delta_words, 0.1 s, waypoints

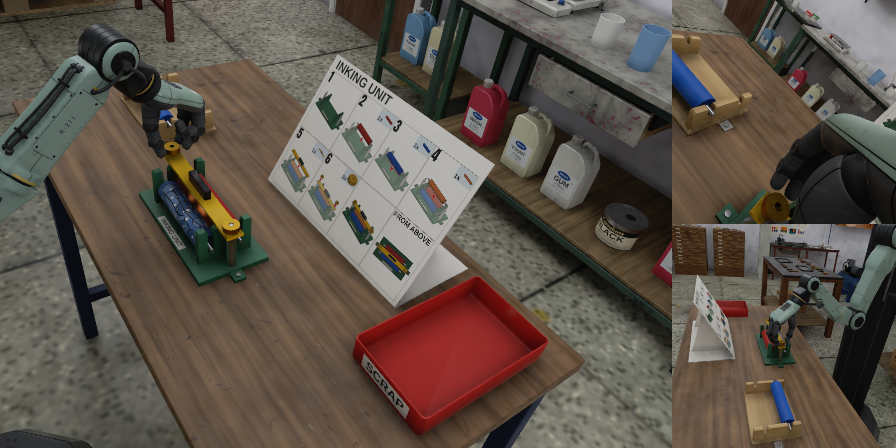R -235 659 948, 0 100 0, 62 0 79, 33, tips 20 27 149, 30 78 150, 8 79 150, -14 49 80. Camera 776, 8 66 75, 99 -12 0

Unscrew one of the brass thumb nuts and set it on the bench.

R left 2 down 1 near 3 cw 1 close 5t499503500i500498500m500498500r500500499
